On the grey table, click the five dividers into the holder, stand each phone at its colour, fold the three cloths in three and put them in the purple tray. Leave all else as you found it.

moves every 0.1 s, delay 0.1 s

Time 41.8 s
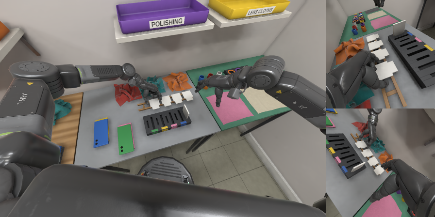C558 R550602327500600500434500575096t515488623i521606624m504606625r487607622l472604602e625570260 L485635345511591461404500472041t515491624i515415625m506456574r490460567l478461560e405560311 E508554

hold
L500499500t500495500i500505500
L501499500
Lt500495500i500505500
Lt500498500
Lt500490499i501511499m500500498r500500498l501500498
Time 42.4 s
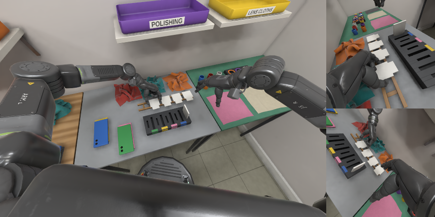C558 R550602327500600500434500575096t515488623i521606624m504606625r487607622l472604602e625570260 L485635346511591461404500473036t515489624i515418625m506456574r490460566l478461560e405560311 E508554

Lt501481498i502519498m500500497r500500497l501500497
Lt502478497i503522497m500500497r500500497
Lt502477496i502523496m500500497r500500497l501500497
Lm500500497r500500497
Lm500500497r500500497l501500497
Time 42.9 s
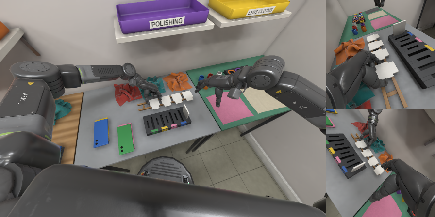C558 R550602327500600500434500575096t515488623i521606624m504606625r487607622l472604602e625570260 L485635345511591461404500473034t515487624i515420625m506456570r490460563l479461556e405560311 E508554

L500498499m500500497r500500497
L500494499m500500497l500500498
L500488499m500500497r500499497l500499498
L500483499501501500500
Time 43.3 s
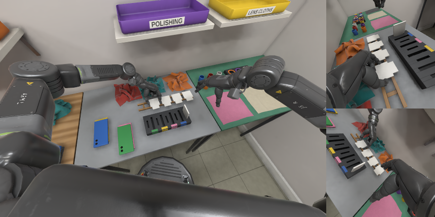C558 R550602327500600500434500575096t515488623i521606624m504606625r487607622l472604602e625570260 L485633345511591461404500472034t515487624i514420625m506456566r490460559l479461553e405559311 E508554

L500480498502502499500m500500497
L502481496504504497500r500499498l500499499
L504483494507506496500
L505487493510508495500m500499499e491496495
